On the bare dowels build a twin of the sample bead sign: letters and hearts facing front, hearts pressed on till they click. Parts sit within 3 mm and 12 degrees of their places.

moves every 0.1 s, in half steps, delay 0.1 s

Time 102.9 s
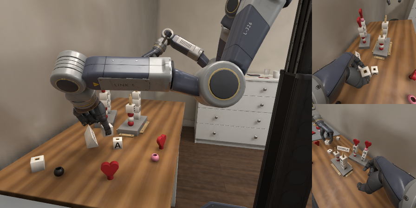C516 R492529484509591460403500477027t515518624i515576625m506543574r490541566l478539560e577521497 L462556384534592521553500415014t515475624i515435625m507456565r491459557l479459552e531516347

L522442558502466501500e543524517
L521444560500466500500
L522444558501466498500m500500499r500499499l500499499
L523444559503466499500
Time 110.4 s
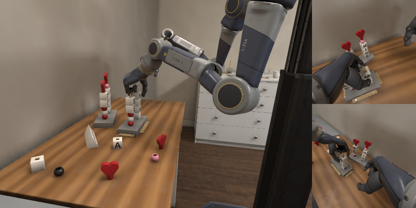C516 R492529484509591460403500477027t515518624i515576625m506543574r490541566l478539560e577521497 L479545445508591540598500481026t515482624i515424625m506457574r490459566l479462559e550526363

Lt500496500i500505500
Li500505500
Lt500497500i500506500
Lt500497500i500506500
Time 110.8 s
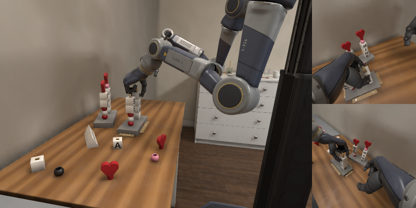C516 R492529484509591460403500477027t515518624i515576625m506543574r490541566l478539560e577521497 L479545445508591540598500481018t515476624i515431626m506457574r490459566l479462559e550526363

Lt500496500i500501500
Lt500498500i500504499
Lt501493498i501509497m500500498r500500499l500499499
Lt501488497i502515496m500500497r500500497l501500497
Lt501487497i502516496m500500497l501499497
Lt501487497m500500497r500500497
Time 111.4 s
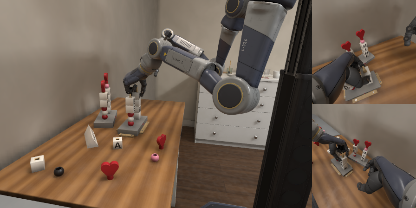C516 R492529484509591460403500477027t515518624i515576625m506543574r490541566l478539560e577521497 L479545445508591540598500481014t515474624i515434625m506456573r490459564l479461558e550526363

L503494499m500500497r500500497l501499498
L503488499t501486497m500500497l500500498
L503478499m500500497r500500497l500500498
L503464499
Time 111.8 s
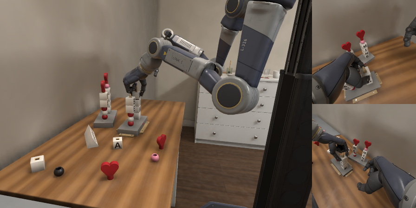C516 R492529484509591460403500477027t515518624i515576625m506543574r490541566l478539560e577521497 L479544446508591540598500481014t515474624i515434626m506456569r490459561l479460555e549526363

L503450499m500500497r500499497l500499498
L503442499
L501442498m500500497l500499498
L502450496m500499498r499499498
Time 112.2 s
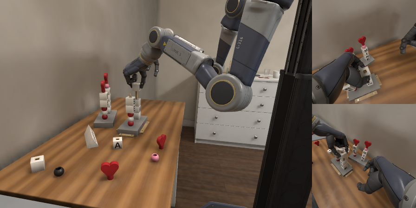C516 R492529484509591460403500477027t515518624i515576625m506543574r490541566l478539560e577521497 L479534446508591540598500481014t515474624i515434626m506456565r490459558l479460553e545524365

L502464496
R499500493500502500500 L507480494
R496500483500506500500 L516492487
R491504468500514500500 L530508473
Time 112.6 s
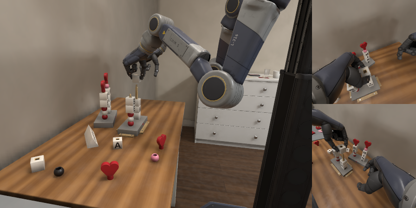C516 R492529483509591460403500477027t515518624i515576625m506543574r490541566l478539560e577521497 L480526445508591540598500481014t515474624i515434626m506455563r490458556l478459551e541523366

R486508449500522500500 L546524462
R481510434500526500500 L550542458
R478510426500530500500 L549562459
R476510426502532501500 L546576462
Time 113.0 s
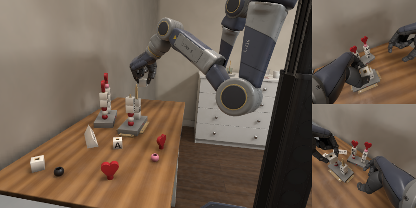C516 R488531474504591459400500492027t515518624i515576625m506543574r490541566l478539560e579524490 L488531438508591540598500481014t515474624i515434626m506455563r490458556l478459551e555527362

R476512426502530501500 L543582463
R479518429500526500500 L542584465
R483522437500520500500 L542584465
R488526445500512500500 L542580465
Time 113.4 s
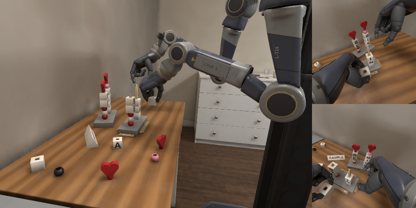C516 R482534458495591460401501514027t515518624i515576625m506543574r490541566l478539560e579525484 L497549430508591540598500481014t515474624i515434626m506455563r490458556l478459551e581527361

R490528455 L539576468
R494526467499502502500 L532562474
R498518478 L522542483
R500510489 L513522490
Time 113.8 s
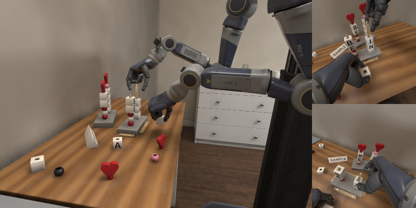C516 R480540448492591460402500519027t515518624i515576625m506543574r490541566l478539560e578526481 L505565423508591540598500481014t515474624i515434626m506455563r490458556l478459551e597522362

L506508496
R501500498
hold
R503498499
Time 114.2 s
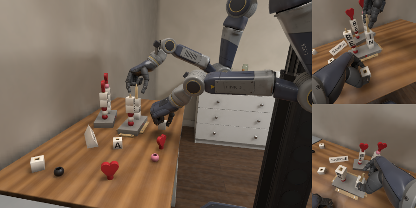C516 R479541446492591460402500520027t515518624i515576625m506543574r490541566l478539560e579526481 L507569422508591540598500481014t515474624i515434626m506455563r490458556l478459551e599521362

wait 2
L501502498
L501506498
L500512500
L500514500
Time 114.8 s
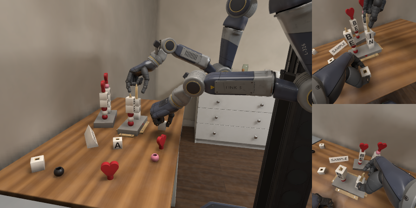C516 R479541446492591460402500520027t515518624i515576625m506543574r490541566l478539560e579526480 L507569422508591540598500481014t515474624i515434626m506455563r490458556l478459551e599521362

L500514500
L500512500498500499500
L500508500
L500504500t501490498i502511497m500500499r500499500l500499500
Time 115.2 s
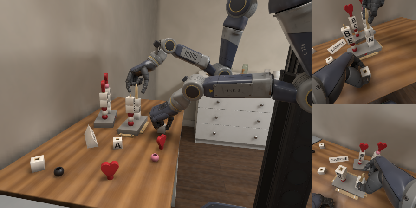C516 R479541446492591460402500520027t515518624i515576625m506543574r490541566l478539560e579526480 L506572422508591540598500480014t515474624i515434626m506455563r490458556l478459551e598522362

L503502499t500497499i501504499m500500499l500499500
Lt500501500i500499500m500500501r500501500l500501500
Lt500502500i499498500m500500501r500501500l500501500
Lt500503500i499497500
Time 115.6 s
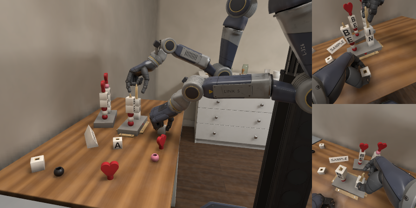C516 R479541446492591460402500520027t515518624i515576625m506543574r490541566l478539560e579526480 L506573422508592539598499481016t515476624i515434626m506455563r490458556l478458551e598522362

Lt500504500i500496500
Lt500507500i500491500m500499503r500501504l500500503
Lt500505500m500500506l501501503
Lm500500506r500501507l501501506
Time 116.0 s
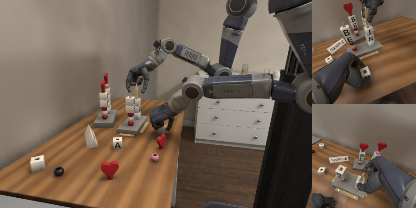C516 R479541446492591460402500520027t515518624i515576625m506543574r490541566l478539560e579526481 L506573422508592539598499481024t514480624i515428626m506455564r490459557l478459552e598522362

Li500499500m500500505
Lm500501505r500500504l501501504
Lr500500502l500500502
Lr500500502
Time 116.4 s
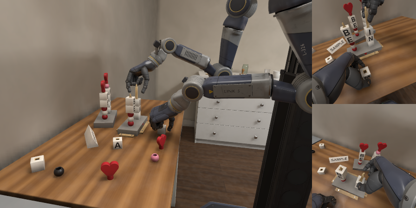C516 R479541446492591460402500520027t515518624i515576625m506543574r490541566l478539560e579526481 L506573422508592539598499481029t514483624i515423626m506456572r490460564l479461558e598522362

Ll500500501
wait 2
R503504499
R503512499
R503524499
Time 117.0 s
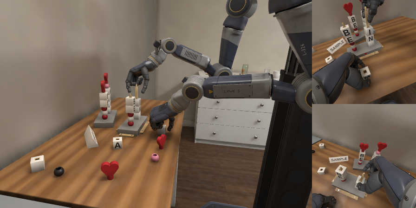C516 R479541446492591460402500520027t515518624i515576625m506543574r490541566l478539560e579526480 L506573422508592539598499481028t514483624i515423626m506456574r490460566l478461560e598522362

R503532499
R502536501
R504534502
R504526500500502500500
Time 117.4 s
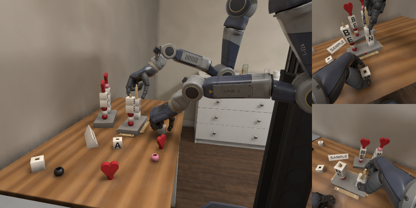C516 R479548446492591460402500520027t515518624i515576625m506543574r490541566l478539560e582527478 L506573422508592539598499481028t514483624i515423626m506456574r490460566l478461560e598522362

R503516499
R503508499
hold
hold
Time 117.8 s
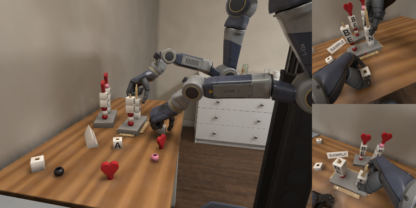C516 R480552446492591460402500520027t515518624i515576625m506543574r490541566l478539560e584527476 L506573422508592539598499481028t514483624i515423626m506456574r490460566l478461560e598522362

Rt500504500i500496500
Rt500505500i500495500
hold
Rt500504500i500495500
Rt500503500i500495500
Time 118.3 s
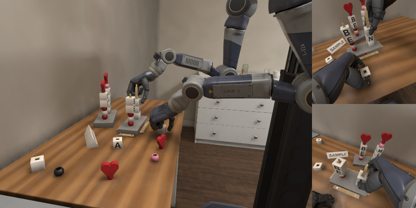C516 R480552446492591460402500520021t515522624i515572625m506543574r490541566l478539560e584527476 L506573422508592539598499481028t514483624i515423626m506456574r490460566l478461560e598522362

Rt500503500
Rt500504500i500495500
Ri500499500
Rt500501500i500498500
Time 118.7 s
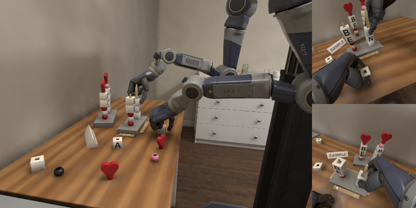C516 R480552446492591460402500520015t515525624i515568626m506543574r490541566l478539560e584527476 L506573422508592539598499481028t514483624i515423626m506456574r490460566l478461560e598522362

Rt501505499i501493498m500500499r500500499l501500499
Rt501510498i502488497m500500497r500500497l501500497
Rt501513497i502485496
Rm500500497r500500497l501500497
R501496498t501514496m500500497r500500497l501501497
R501492498m500500497
R500482500m500500497r500500497l500500498e490498513
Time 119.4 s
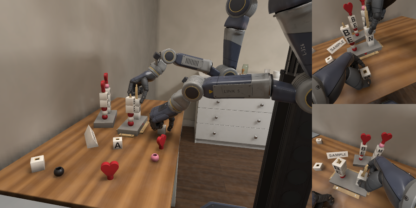C516 R480552446492591460402500520013t515526624i516566625m506543570r490540562l479539555e584527477 L506573422508592539598499481028t514483624i515423626m506456574r490460566l478461560e598522362

R500472500i502486496m500500497l500500498
R502460501500498500500m500500497r500501497l500500498
R500446500 L500496500
R500436500m500501497l500501499 L500484500
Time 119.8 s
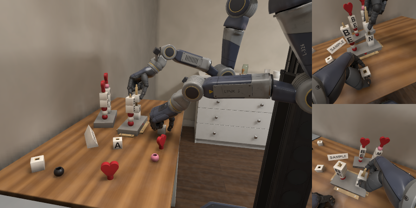C516 R479546446492591460402500520013t515527624i516566625m506543566r491541559l479540553e581527479 L506573422508592539598499481028t514483624i515423626m506456574r490460566l478461560e598522362

R501432498r499501498l500501499 L500470500
R503434499 L499450502500506500500
R503442499 L493436506500514500500
R500458500m500501500r500501499l500501499 L487432512500522500500
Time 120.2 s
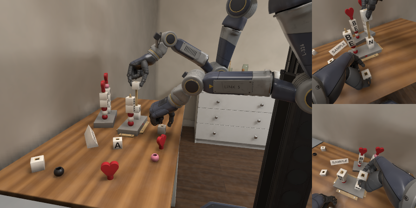C516 R479532446492591460402500520014t515526624i516566625m506544563r490542556l479541551e574525484 L506567422509592539598500479028t514483624i515423626m506456574r490460566l478461560e597522362

R502474501 L481436516503530499500
R511488509 L480440518503534499500
R524498521 L479442520500536500500
R541514536 L479442520500536500500
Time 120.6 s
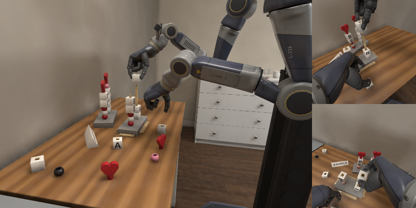C516 R480526447492591460402500520014t515526624i516566625m506545563r490543556l478542551e571524486 L502553426517591537591500459028t514483624i515423626m506456574r490460566l478461560e585526361

R552530547 L477442519500536500500
R553550550 L478442517500536500500
R550568546 L479442520500536500500
R547578543 L479444520500534500500
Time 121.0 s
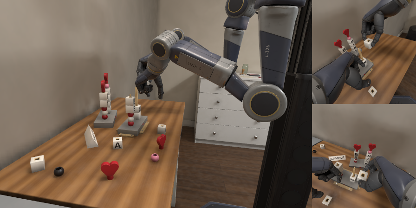C516 R490533457492591460402500520014t515526624i516566625m506545563r490543556l478542550e586528476 L498540430526591531577500436028t514483624i515423626m506456574r490460566l478461560e564528363

R545582542 L477448519500534500500e403480499
R545584542 L477460519501536498500
R545584542 L477472519501536498500
R544580540e512488444 L481482520502534501500
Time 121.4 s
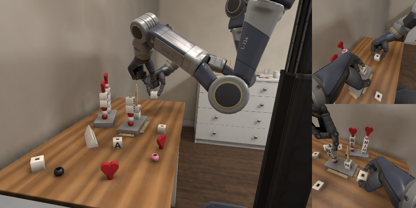C516 R500551466492591459402500520014t515526624i516566625m506545563r490543556l478542550e599526456 L493529434534591522557499418028t514483624i515423626m506456574r490460566l478461560e543524363

R541572536 L481492520502534501500
R532552528 L479498520502536501500
R519530516 L479500520500536500500
R510514508 L481500520500534500500
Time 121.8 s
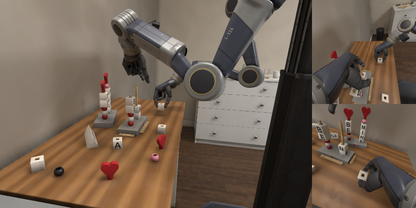C516 R508566474492591459402500520014t515526624i516566625m506545563r490543556l478542550e601524446 L488527438539591513532500405028t514483624i515423626m506456574r490460566l478461560e529517366

R505506504 L481498520500534500500
Rt502514496 L481498520502534501500
L479500520502534501500
L482502518500534500500
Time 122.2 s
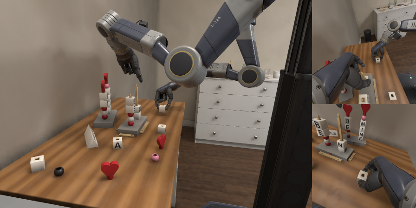C516 R509568475492591460402500520014t515526624i516566625m506545563r490543556l478542550e601524446 L483527442541591502506500400028t514483624i515423626m506456574r490460566l478461560e518509371

L484508517499530502500
L488522513501522503500
L495536507502514501500
L499550502
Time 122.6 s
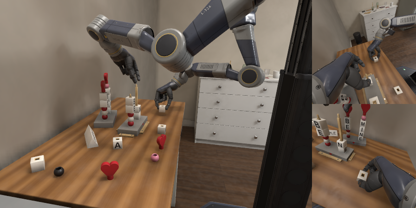C516 R509568475492591460402500520014t515526624i516566625m506545563r490543556l478542550e601524446 L479530446540591493483500401028t514483624i515423626m506456574r490460566l478461560e510500378

L501558498
L503560499
L503554499
L503540499
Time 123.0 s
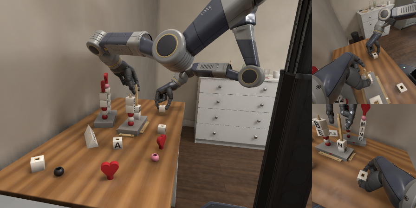C516 R509568475492591460402500520014t515526624i516566625m506545563r490543556l478542550e601524446 L479542446540591492481500402028t514483624i515423626m506456574r490460566l478461560e511500380

L501524498
L501512498
hold
hold
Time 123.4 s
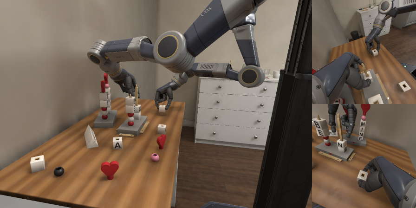C516 R509568475492591460402500520014t515526624i516566625m506545563r490543556l478542550e601524446 L479549446540591492481500402028t514483624i515423626m506456574r490460566l478461560e512501380

hold
hold
R503502499
R503508499499500502500
R503512497
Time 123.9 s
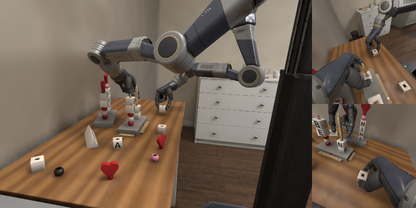C516 R509569475492591460402500519014t515526624i516566625m506545563r490543556l478542550e601524446 L479549446540591492481500402028t514483624i515423626m506456574r490460566l478461560e512501380

R503516497498500504500
R501516498
R501514498
R503510499
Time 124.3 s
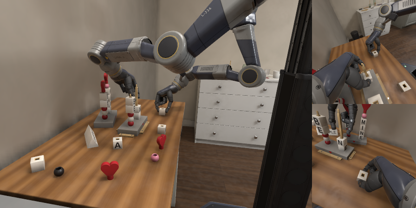C516 R509572475490591459402498519014t515526624i516566625m506545563r490543556l478542550e601524445 L479549446540591493481500402028t514483624i515423626m506456574r490460566l478461560e512501380

Rt502511498i501490498
Rt500504499i500496499
R501500498t500499500i500501500
Rt499498500i500502500
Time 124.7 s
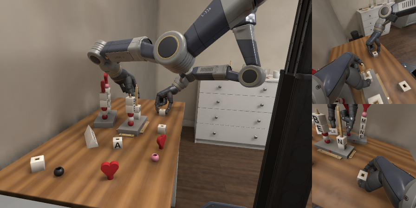C516 R510573475490591459402498520015t516526624i515567625m506545563r490543556l478542550e601524445 L479549446540591493481500402028t514483624i515423626m506456574r490460566l478461560e512501380

Rt500497500i501503500
Rt500496500i500504500
Rt500493500i500507500m500499505r500500503l500499504
Rt500495500m500500506r500499503l500499503
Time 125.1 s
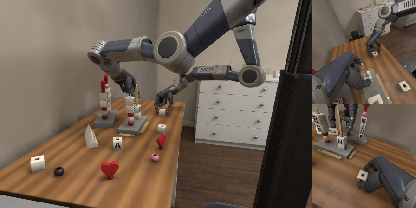C516 R509574474490591459402498519021t515522624i516571625m506545563r490543556l478542551e601524445 L479549446540591492481500402028t514483624i515423626m506456574r490460566l478461560e512501380

Rm500500506r500498507l501498505
Rm500500505r500499503l500500503
Rt500499500m500499505r500500502l500500503
Rr500500502l500500503
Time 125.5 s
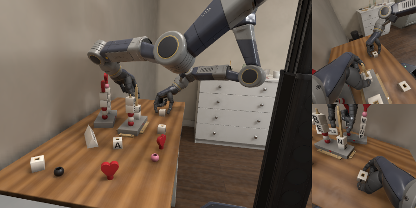C516 R509574474490591459402498519027t515518624i515576625m506545571r490541562l478540556e601524445 L479549446540591493481500402028t514483624i515423626m506456574r490460566l478461560e512501380

Rl500500502
Rr500500502
Rr500500502l501500501
Rr500500502 L502500501
L503504499
Rr500499501l500499501 L503512499
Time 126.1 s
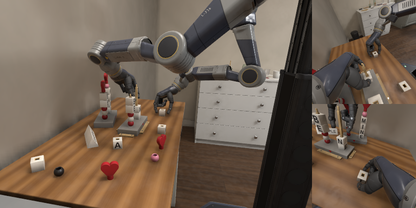C516 R509573474490591459402498519028t515517624i515576625m506544574r490541565l479540559e601524445 L479549446540591492481500402028t514483624i515423626m506456574r490460566l478461560e512501380

L503524499
L503532499
L503534499
L503534499
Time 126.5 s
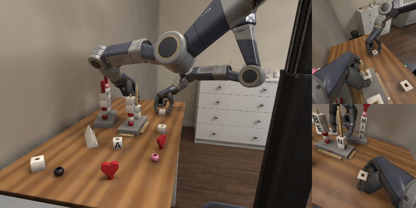C516 R509573474490591459402498519028t515517624i515576625m506544574r490540566l478539560e601524445 L479554446540591492481500402028t514483624i515423626m506456574r490460566l478461560e512501381

L503526499
L503516499
L503506499
hold
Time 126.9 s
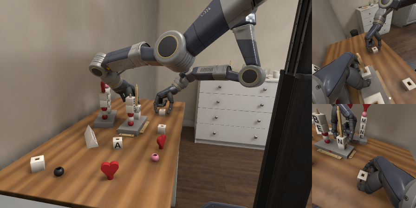C516 R509574475490591459402498519028t515517624i515576625m506544574r490540566l478539560e601524445 L479560446540591492481500402028t514483624i515423626m506456574r490460566l478461560e512501383

hold
Lt500495500i500507500
hold
Lt500495500i500507499
Lt500496500i500508499
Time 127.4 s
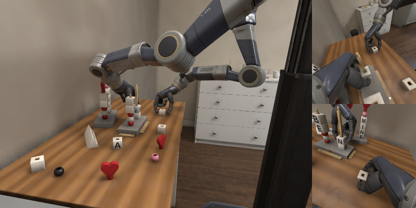C516 R509573474490591459402498519028t515517624i515576625m506544574r490540566l478539560e601524445 L479560446540591493481500402023t515480624i515428626m506456574r490460566l478461560e513501383

Lt500496500
Lt500496500
Lt500495500i500499500
Lt501495499i501505499r500500499
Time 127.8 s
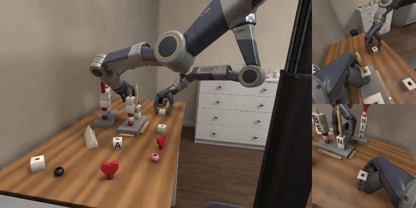C516 R509574475490591459402498519028t515517624i515576625m506544574r490540566l478539560e601524445 L479560446540591493481500402016t515476625i515433625m506456574r490460566l478461560e513501383

Lt501491497i502511497m500500497r500500497l501500498
Lt501487496i502517495
L503496499i502515496m500500497r500500497l501500497
L503492499m500500497r500500497
L503482499m500500497r500500497l501500497
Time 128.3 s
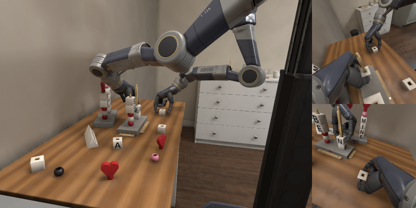C516 R509574475490591459402498519028t515517624i515576625m506544574r490540566l478539560e601524445 L479560446540591493481500402014t515475624i515435625m507456571r490460563l479461557e513501383

L503470499m500500497r500500497
L503452499
L503434499m500500497r500499497l500500498
L501424498e487490488
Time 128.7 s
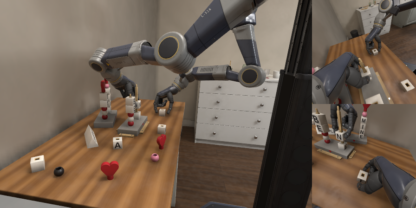C516 R509574474490591459402498519028t515517624i515576625m506544574r490540566l478539560e601524445 L479554446540591492481500402014t515475624i515435625m507456567r490460560l479461554e513502381

L503420499m500500497l500499498
L503420499
L502424501m500499498r500499499l500499499
L502436501
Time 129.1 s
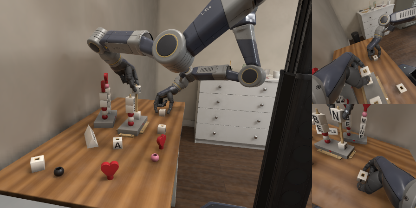C516 R509573474490591459402498519028t515517624i515576625m506544574r490540566l478539560e601524445 L479537446540591493481500402014t515475624i515435625m507456564r490459558l479460552e511500379

R502498501 L503456499
R502490501 L502476490500498500500t502487497r499499499l500499499
R501476498 L502488479500494500500
R493458491 L502496458500486500500
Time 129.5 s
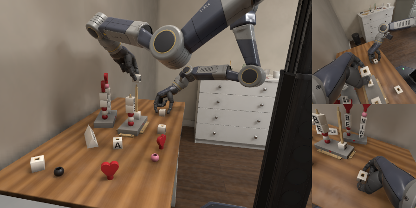C516 R509573475490591459402498519028t515517624i515576625m506544574r490540566l478539560e601524445 L479527446540591493482500402015t515475624i515435625m507455563r490458557l478459552e509498378

R478442480 L501498434500478500500
R459438468 L500498416501472498500
R438444455501500498500 L501498408499468497500
R425452446 L502496404498466499500
